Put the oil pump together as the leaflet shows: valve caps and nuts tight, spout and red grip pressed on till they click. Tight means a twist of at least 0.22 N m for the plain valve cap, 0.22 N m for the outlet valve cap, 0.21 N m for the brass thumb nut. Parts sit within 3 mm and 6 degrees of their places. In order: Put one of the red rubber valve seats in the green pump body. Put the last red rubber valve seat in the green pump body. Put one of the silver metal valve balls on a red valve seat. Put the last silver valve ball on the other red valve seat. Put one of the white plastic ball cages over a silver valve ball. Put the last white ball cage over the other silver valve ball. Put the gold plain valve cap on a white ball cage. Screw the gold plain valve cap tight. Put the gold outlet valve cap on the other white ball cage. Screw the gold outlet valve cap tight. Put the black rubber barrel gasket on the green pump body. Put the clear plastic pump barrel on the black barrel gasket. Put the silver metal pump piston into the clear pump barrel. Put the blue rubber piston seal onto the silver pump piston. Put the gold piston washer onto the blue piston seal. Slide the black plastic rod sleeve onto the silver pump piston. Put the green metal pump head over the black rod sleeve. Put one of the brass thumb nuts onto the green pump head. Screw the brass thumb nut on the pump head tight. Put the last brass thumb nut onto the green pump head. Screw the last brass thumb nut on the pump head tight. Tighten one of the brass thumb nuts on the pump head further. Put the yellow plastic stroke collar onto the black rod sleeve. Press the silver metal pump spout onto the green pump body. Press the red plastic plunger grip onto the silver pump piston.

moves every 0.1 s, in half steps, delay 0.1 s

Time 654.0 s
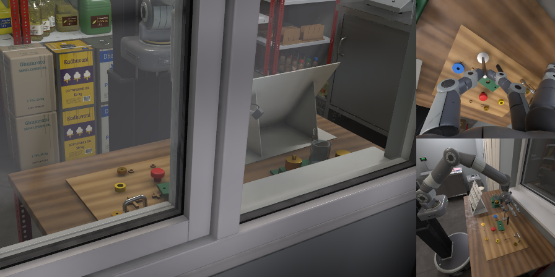C526 R515676586497600494453493412004t500483675i530620660m500511678r470622660e493560675

R500496500i500492506r500492507
R500484500i500492506r500492506
R504470501i500492506r500492505
R518458510i500497502r500492505
R534454518r500493504
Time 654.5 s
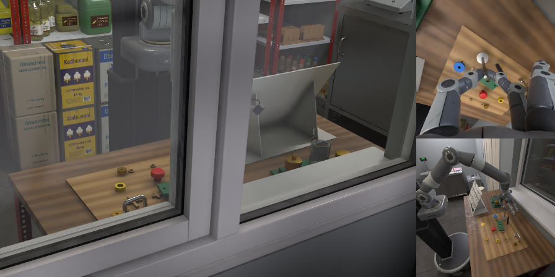C526 R516671587497600494453493412003t500484675i530607671m500510678r470608670e493558677

R556458529r500492505
R572466536
R579470541r500494503
R581470541500498500500e523488526
R581470541
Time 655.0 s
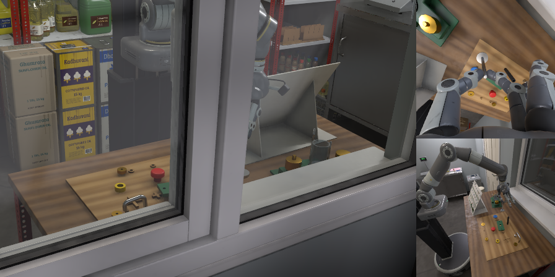C526 R533662596497600493454493412003t500484675i530605672m500510678r470599675e499554683

R577468540i500503498r500497501
R579468541
R581470541r500497501
R579470541500498500500
R577470540
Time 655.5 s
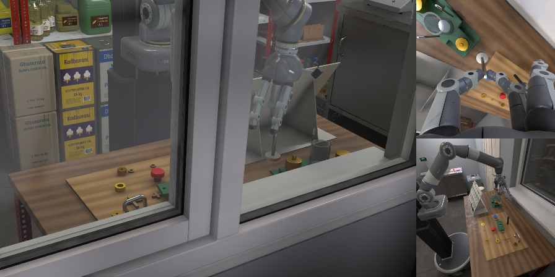C526 R557653609497600493454492411003t500484675i530605672m500510678r470595676e508552692

R577470540
R575472539
R572474536502498501500
R567476534
R563480533
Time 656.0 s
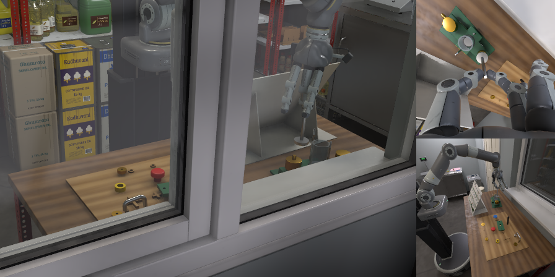C526 R577645619496600493455492411003t500484675i530605672m500510678r470595676e516554696

R561486533
R556496529
R546506521
R527516513
R513520506
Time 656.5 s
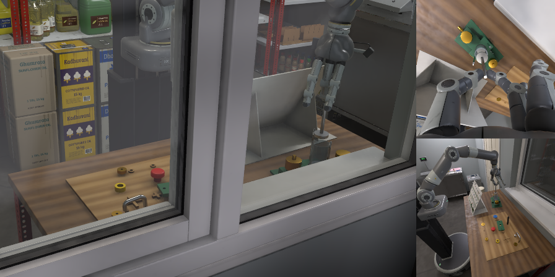C526 R590645626496600494455492411003t500484675i530605672m500510678r470595676e522558698

R503514503
hold
hold
hold
R498506499498500499500
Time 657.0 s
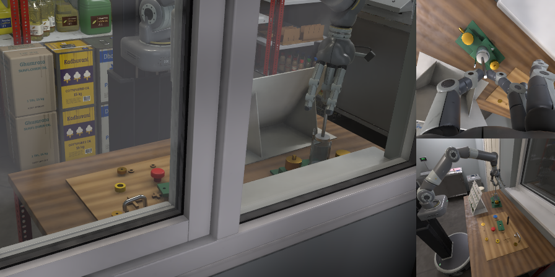C526 R591647627497600494455493411003t500484675i530605672m500510678r470595676e523559698

R498514499496500501500
R500514500
R500508500
R501504498
hold
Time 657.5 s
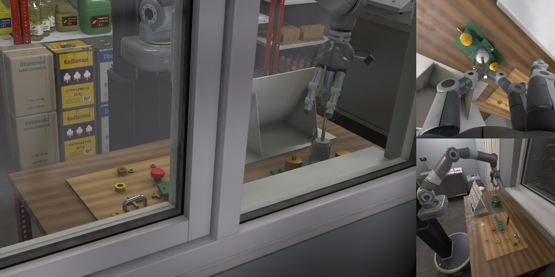C526 R591650626496600492455491411003t500484675i530605672m500510678r470595676e523559698

R498500499
R496500499
R496500501
R499500504
R503498505
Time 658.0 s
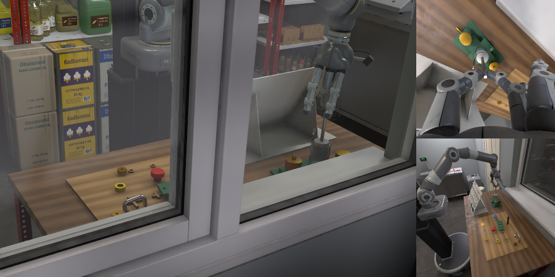C526 R590650626496600492455491411003t500484675i530605672m500510678r470595676e523559698

R503500503
R501504498
R499508497
hold
hold
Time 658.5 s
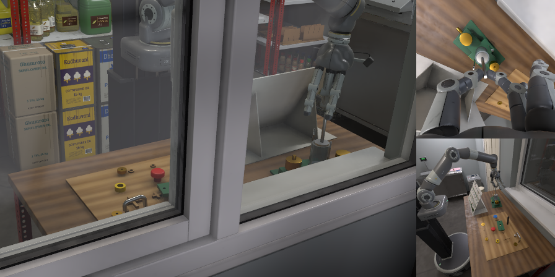C526 R591652626496600492455491411003t500484675i530605672m500510678r470595676e524559698

hold
R500514500
R500530500
R500538500
R500538500498500499500
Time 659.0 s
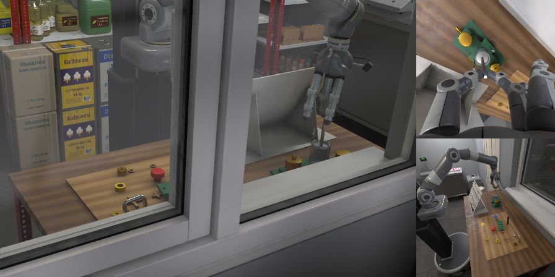C526 R591656627496600492455491411003t500484675i530605672m500510678r470595676e524560698

R498540499
R498538499
R500530500
R499520502
R499510502
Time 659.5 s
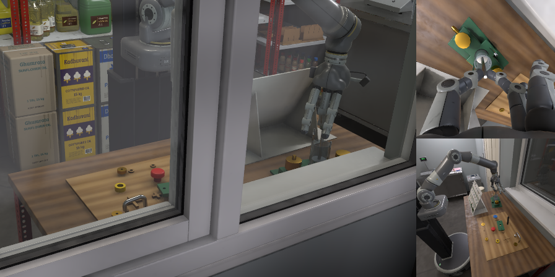C526 R591666626496600491455490411003t500484675i530605672m500510678r470595676e526563697

R500502500
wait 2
Rt500516493i500502499m500474487
Rt500506498i500501500m500491496
Rt500499500m500501500
R500496500t500498500m500502500
R500484500t500497500m500502500
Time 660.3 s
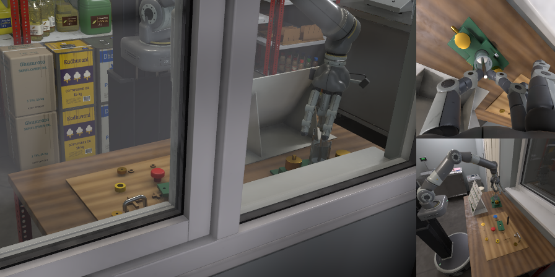C526 R591667626496600491455490411005t500483675i530606672m500512678r470595676e526563697

R500468500t500496499m500503499
R497462501t500491500i500509494m500510499r500514492
R498466499t500493500i500515489m500509500r500520489
R500482500t500497501i500511492r500520488
Ri500506495r500517488
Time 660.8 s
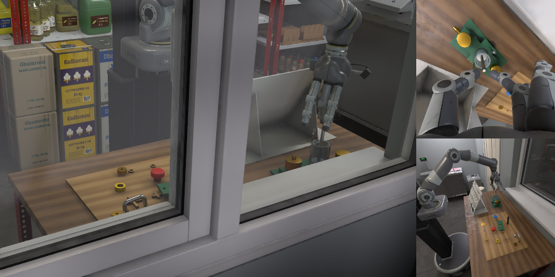C526 R591659626497600491455490411023t500475675i530615666m500521678r470610668e525561698

Ri500507494r500511491
Ri500508493r500508494
Rt500499500
Rt500490503m500510503
Rt500468507m500532506
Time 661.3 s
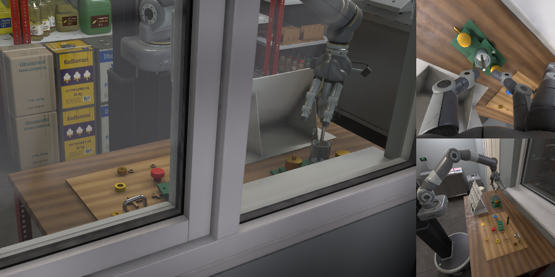C526 R591659627496600491455490411024t500475676i530623658m500522678r470624657e525561698

Rt500447504m500551503
Rt500442497m500552498r500500499
Rt500460494m500540494
Rt500478495r500501499
Rt500488496
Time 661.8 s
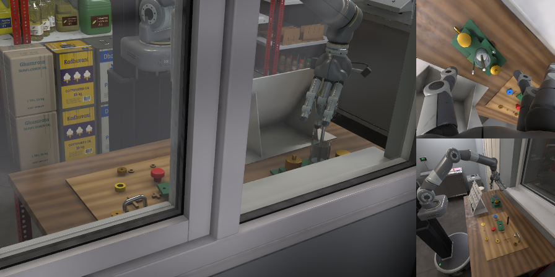C526 R591659627496600491455490411147t500415678i530625657m500585680r470624657e525561698

hold
R498498499t500501499m500496500
R488496492500498500500t500511499m500488500
R474496483502494501500
R459500472502490501500t500510499m500490499
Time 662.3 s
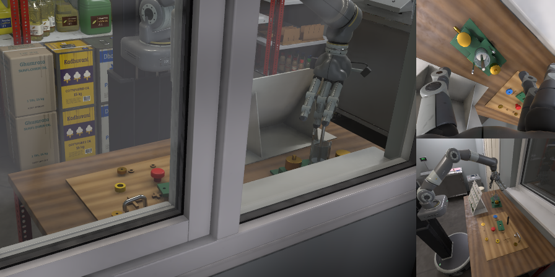C526 R589658625496600491457490410143t500415677i530625657m500581679r470625657e523560697

R449508464503488499500t500508499m500490499
R440518464501488498500t500507500m500489500
R438526465500488500500t500507500m500488500
R438532471502488501500t500507500m500488500
R439538476503488499500t500507500m500488500e466494474
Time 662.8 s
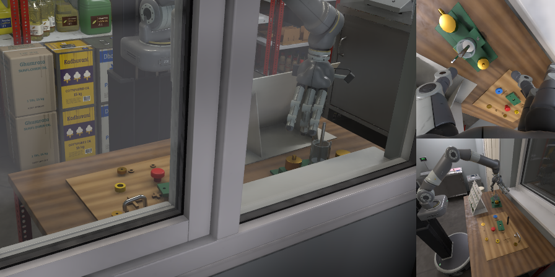C526 R574663616497600492467492406115t500427676i530625657m500565678r470625657e516558691

R435540479503486499500t500508500m500488500e464492476
R428540481500486500500t500508500m500488500e464492480
R423546485500486500500t500509499m500488496
R415550485503484499500t500509500m500488491
R414550487503484499500t500510500m500487485
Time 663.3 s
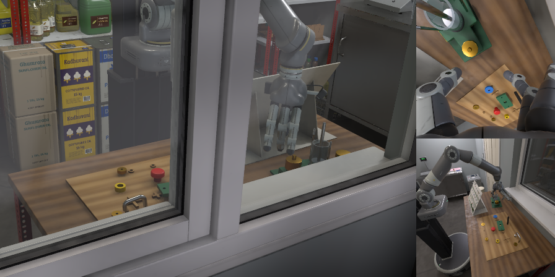C526 R555675611499600494481493402085t500437676i530625657m500546676r470625657e505556685

R417548490502484501500t500510500m500495492
R421546497502484501500t500510500m500496493
R421544504502486501500t500510495m500498495
R422542508502486501500t500512489
R425540511502486501500t500512485
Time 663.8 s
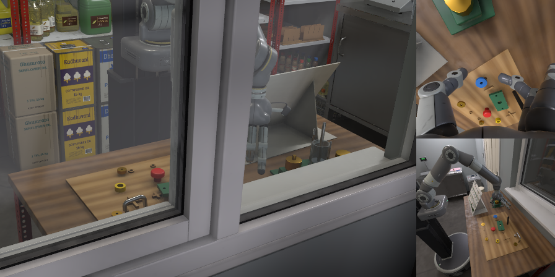C526 R534687609500600495494495400063t500450675i530625657m500536663r470625657e497556680

R437534511503490499500t500511489m500497498r500499501
R449528508503492499500t500510499i500495504m500488496r500495504
R462522507500494500500t500499500i500500499m500501500r500499500
R473516504500496500500t500499496i500501499m500503501r500501499
R487506502t500497496
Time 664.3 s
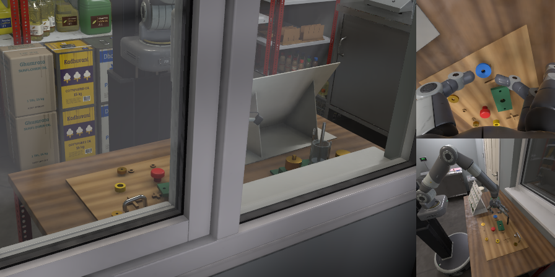C526 R518696611501600497505497400042t500465663i530622659m500530659r470622659e488556676

Rt500499496
R500500500499498502500
hold
R500500500500500500500
R500502500
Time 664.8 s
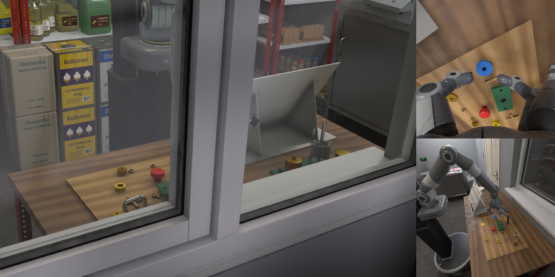C526 R517697611500600497506497400047t500463658i530625657m500534660r470625657e488556676

R500512500
R500524500
R500530500
R500530500
R499524502
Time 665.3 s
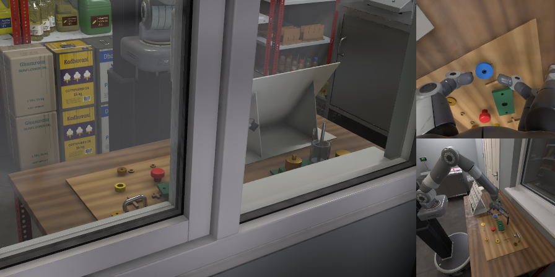C526 R517702611500600497506497400047t500463658i530625657m500534660r470625657e490560673

R499518502
R500510500
hold
hold
hold
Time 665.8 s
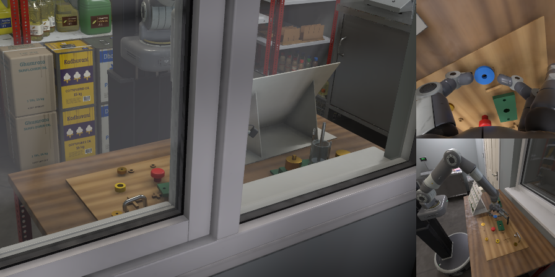C526 R517705611500600497506497400047t500463658i530625657m500534660r470625657e490561672

Rt500504500m500495500
hold
Rm500495500
Rt500506500m500495500
Rm500495500
Rt500505500m500495500
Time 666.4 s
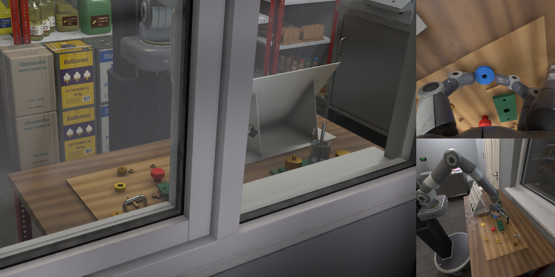C526 R517705611500600497506497400034t500470658i530625657m500527660r470625657e490561672

Rt500504500m500495500
Rt500500499i500499501m500498499r500499501
Rt500501499i500494505m500495498r500494505
Rt500501498i500493506r500493506
R498496499t500503499i500492506m500494498r500492506
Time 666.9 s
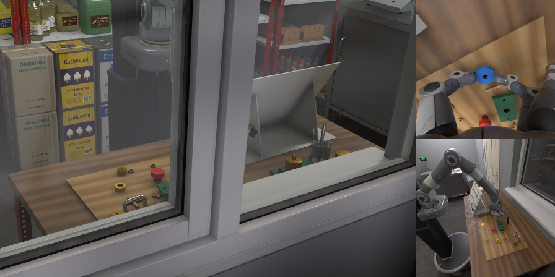C526 R517705611500600497506497400032t500470658i530621660m500525660r470621660e490561672

R499488502i500492506r500492506
R500480500t500504499i500492506r500492506
R502474501i500492505r500492505
R510468501500502500500i500492505r500492505
R524462504500506500500i500492505r500492505
